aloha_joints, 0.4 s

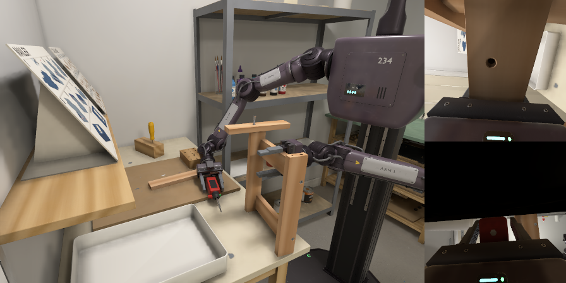R joints 44 61 -108 53 35 58 -107, 472 -372 34, 42 81 -40, -89 45 0, 66. L joints 16 12 -74 103 53 -19 97, 500 -104 259, 94 -35 -2, -2 1 -100, 59. Torso joints 818. Base. Camera 1003 311 574, -57 -74 -36, -79 61 -1
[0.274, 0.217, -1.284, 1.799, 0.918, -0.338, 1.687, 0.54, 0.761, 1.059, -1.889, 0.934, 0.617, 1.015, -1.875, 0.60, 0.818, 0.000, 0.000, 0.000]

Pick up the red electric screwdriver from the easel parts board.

[0.269, 0.214, -1.294, 1.780, 0.925, -0.324, 1.680, 0.45, 0.760, 1.058, -1.885, 0.930, 0.617, 1.018, -1.872, 0.19, 0.818, 0.000, 0.000, 0.000]
